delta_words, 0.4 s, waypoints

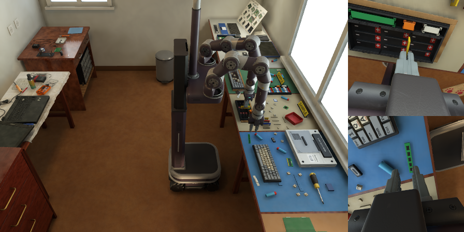R 543 1337 1375, 0 100 0, -99 0 12, 26. L 547 1348 1655, -1 100 1, 2 1 -100, 2. Base. Camera 1435, 0 66 75, 100 0 0

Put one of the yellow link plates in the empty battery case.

R left 4 near 18 tipaway 0 L right 1 down 18 near 8 tipaway 0 close 2 B500500500
